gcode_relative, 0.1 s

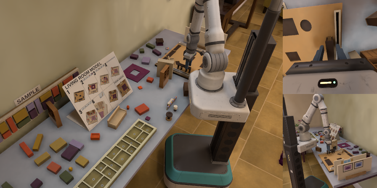R 152 -307 60, 0 0 -100, 50 86 0, 38. Base. Camera 382 1147 1102, 5 -73 -68, -100 -8 1

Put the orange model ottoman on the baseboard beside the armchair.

G91 G1 X7.1 Y5.6 Z22.6 A-0.2 B-0.1 C1.0 S72.2
